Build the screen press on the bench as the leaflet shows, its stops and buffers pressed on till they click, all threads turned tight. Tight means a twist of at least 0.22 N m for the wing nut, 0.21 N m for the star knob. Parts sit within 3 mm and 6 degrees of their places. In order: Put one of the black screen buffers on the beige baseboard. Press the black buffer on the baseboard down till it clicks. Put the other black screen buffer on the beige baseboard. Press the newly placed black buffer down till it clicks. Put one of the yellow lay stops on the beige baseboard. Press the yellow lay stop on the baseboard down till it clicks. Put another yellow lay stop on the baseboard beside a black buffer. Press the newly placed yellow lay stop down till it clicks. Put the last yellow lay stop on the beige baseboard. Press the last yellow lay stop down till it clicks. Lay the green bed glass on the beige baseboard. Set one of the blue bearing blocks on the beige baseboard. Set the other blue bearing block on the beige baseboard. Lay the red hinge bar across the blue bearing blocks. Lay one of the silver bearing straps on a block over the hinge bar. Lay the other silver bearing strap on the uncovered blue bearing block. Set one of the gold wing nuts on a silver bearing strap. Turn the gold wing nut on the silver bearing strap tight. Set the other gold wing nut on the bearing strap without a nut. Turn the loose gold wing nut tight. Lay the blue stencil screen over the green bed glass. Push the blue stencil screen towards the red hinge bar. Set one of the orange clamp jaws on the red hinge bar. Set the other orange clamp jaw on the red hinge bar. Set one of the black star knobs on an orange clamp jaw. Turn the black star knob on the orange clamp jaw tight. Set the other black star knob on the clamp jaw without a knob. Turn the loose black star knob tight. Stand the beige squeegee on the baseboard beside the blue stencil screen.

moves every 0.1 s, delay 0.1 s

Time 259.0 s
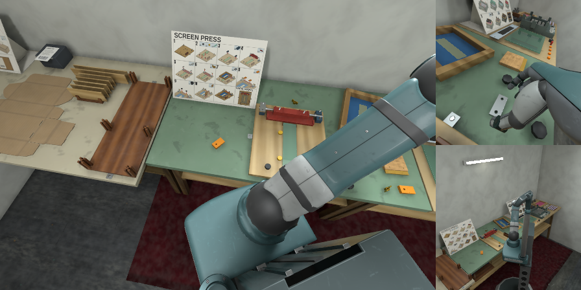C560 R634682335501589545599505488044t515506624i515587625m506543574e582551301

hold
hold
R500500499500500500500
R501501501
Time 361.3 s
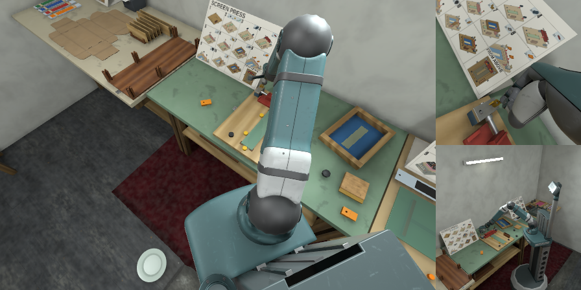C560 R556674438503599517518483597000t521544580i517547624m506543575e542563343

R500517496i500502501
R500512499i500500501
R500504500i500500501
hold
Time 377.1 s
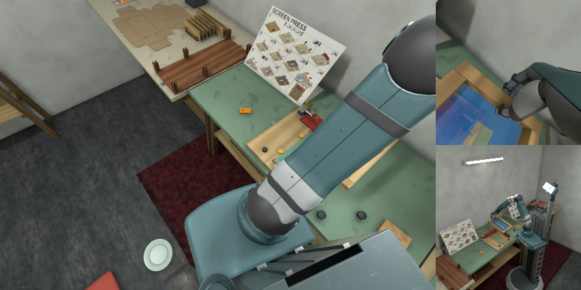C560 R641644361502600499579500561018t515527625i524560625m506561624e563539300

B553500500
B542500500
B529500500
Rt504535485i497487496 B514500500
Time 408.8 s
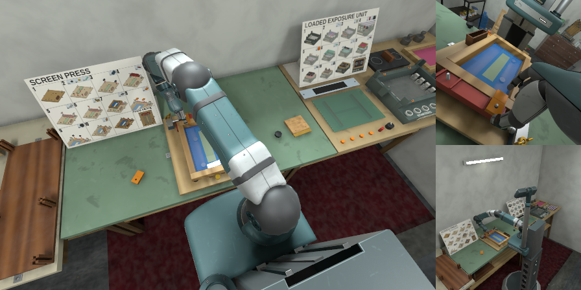C560 R463674388521598506531499405040t515509624i515585625m506543574e485588344

hold
R501501500
hold
R499499499502501500500t500505500i500494500
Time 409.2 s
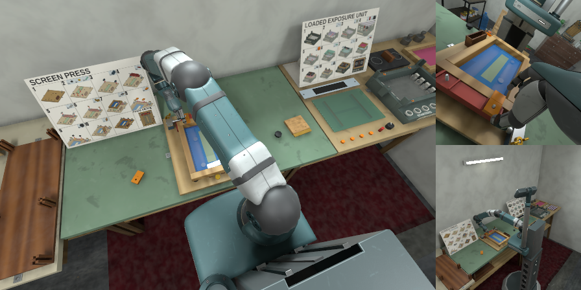C560 R462673388521598506531499405040t515509624i515585625m506543574e485588343

R496497495504503499500
R492496489509507497500t500505500i500494500
R487499481516512496500t500504500i500495500
R484501476520516496500t500503500
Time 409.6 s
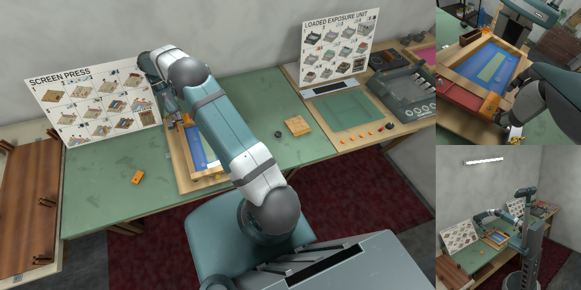C560 R460672385524596514524508403032t515514624i515578625m506543574e484583341

R484503474521518497500t500499500i500499500
R484504475520519499500t500503500i500496500m500500499
R485504476519520501500t500502500i500500501m500501500
R485504477518521502500t500504500i500497500m500500499
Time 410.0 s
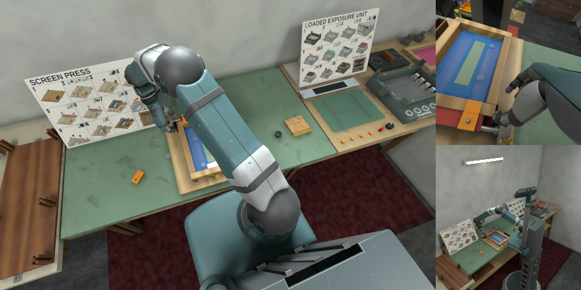C560 R453672374534588534499536407028t515516624i515575625m506543574e482570331

R485505477517522504500t500501500i500501500m500500501
R485505478516523505500
R485504478514523507500
R485504478513523508500
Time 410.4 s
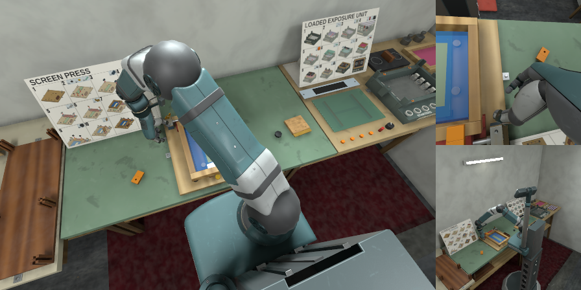C560 R446674365542581542469556423026t515518624i515575625m506543574e481562322

R484505479512524509500
R484505479510524510500
R485505478509524511500
R485504478508524513500
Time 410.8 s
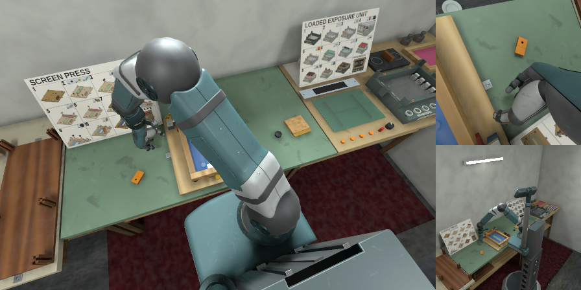C560 R439675355545580539438560449026t515518624i515575625m506543574e481556314

R485504478506524514500
R484504478504524514500
R484504478503523515500
R485505478502523516500
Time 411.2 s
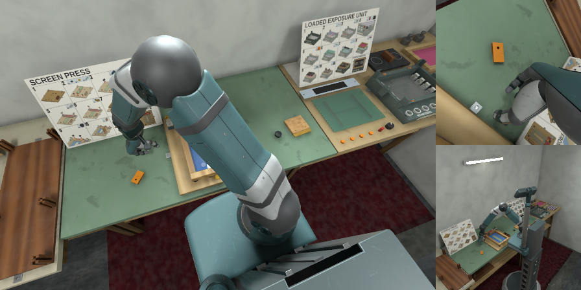C560 R433677346541586531415548479026t515518624i515575625m506543574e482552308

R486505478500523517500
R486505478498523517500
R486505478497522518500
R487505478496521518500
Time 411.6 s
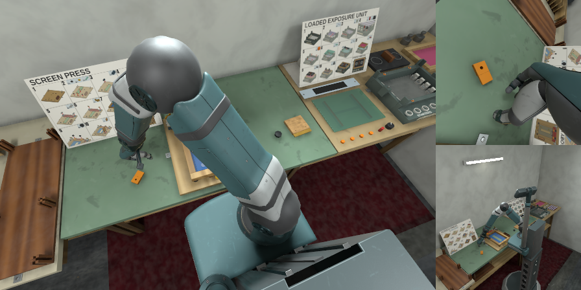C560 R426679337528594518404526510026t515518624i515575625m506543574e483549304

R487506479495520518500
R489507481494517517500
R492508485495513514500
R495506490496508509500
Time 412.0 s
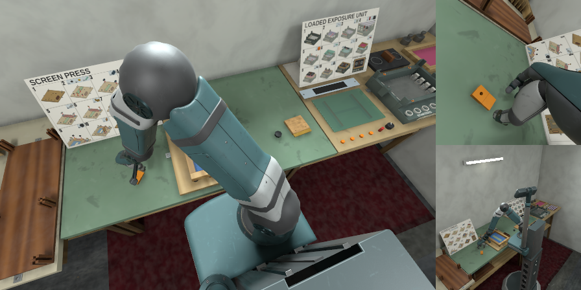C560 R421681329507600506406504534026t515518624i515575625m506543574e481549301

R497504495498504504500
hold
hold
hold
R500508496501498500500
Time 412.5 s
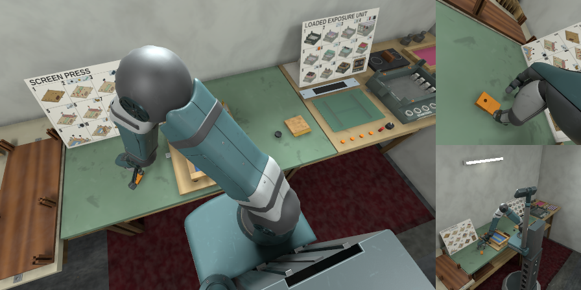C560 R419682327502600504408500539026t515518624i515575625m506543574e479550301

R500515492502496499500
R500518492501496499500
R500517495501498500500
R500516498
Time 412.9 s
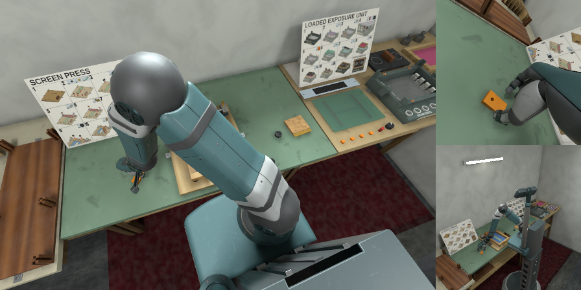C560 R419687325502600505407500536026t515518624i515575625m506543574e476553301

R500514500
R500509500
hold
hold
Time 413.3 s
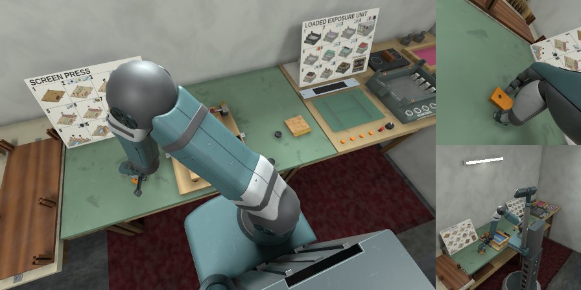C560 R419692324502600506406500535026t515518624i515575625m506543574e473557303

hold
Rt500504500i500495500
hold
Rt500504500i500495500
Rt500504500i500495500
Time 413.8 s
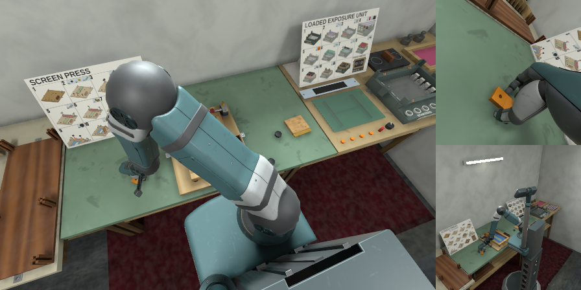C560 R419692324502600506406500535022t515521624i515572625m506543574e473557303

Ri500495500
Rt500503500i500495500
Rt500503500i500495500
Rt500504500i500499500
Rt500502500i500496499m500500499
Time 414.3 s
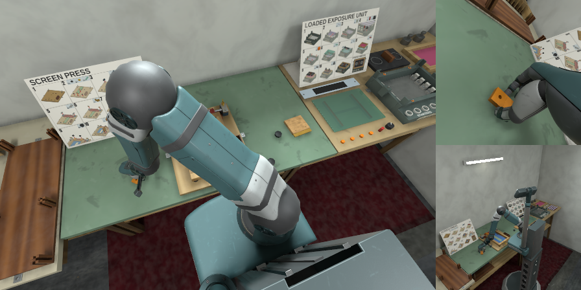C560 R419692324502600506406500535016t515524624i515567626m506543574e473557303

Rt500504499i500494498m500500497
hold
Rt500506499i501494499m500500497
Rm500500497
Rm500500497
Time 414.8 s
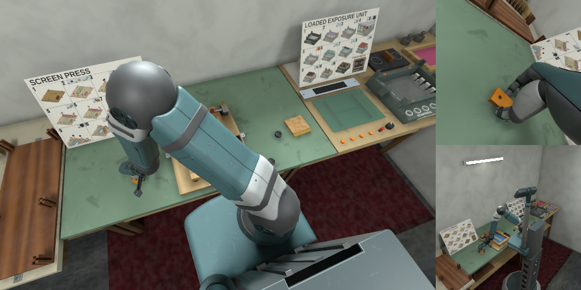C560 R419692324502600506406500535015t515524624i515565625m506544572e473557303

Rm500500497
R500501501499501500500
R500501501495508502500m500500498
R501501502490515505500
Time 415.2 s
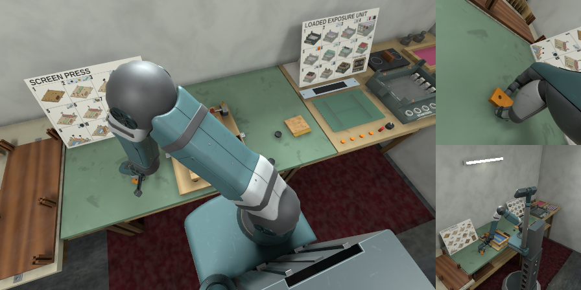C560 R419692324502600505407500536015t515525624i516566626m506544568e473557303

R502501503488520507500
R502501503487522508500
R502502502487522510500
R503502502487522511500
